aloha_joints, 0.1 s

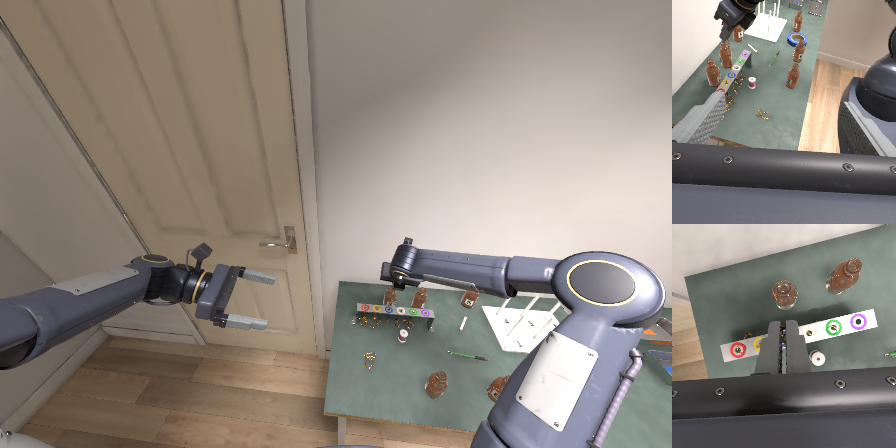R joints 28 35 43 105 98 -51 76, 552 -241 1019, 46 -16 -87, -32 -95 0, 4. L joints -1 9 -16 110 48 81 64, 379 129 1187, 0 -92 -40, -100 -3 7, 110. Torso joints 577. Base. Camera 61 -6 1608, 82 -5 -57, -6 -100 0
[-0.025, 0.155, -0.278, 1.918, 0.831, 1.412, 1.110, 1.00, 0.492, 0.615, 0.748, 1.831, 1.713, -0.895, 1.323, 0.04, 0.577, 0.000, 0.000, 0.000]

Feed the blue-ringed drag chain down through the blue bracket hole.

[-0.025, 0.155, -0.278, 1.918, 0.831, 1.412, 1.110, 1.00, 0.477, 0.703, 0.666, 1.866, 1.558, -0.833, 1.459, 0.00, 0.577, 0.000, 0.000, 0.000]
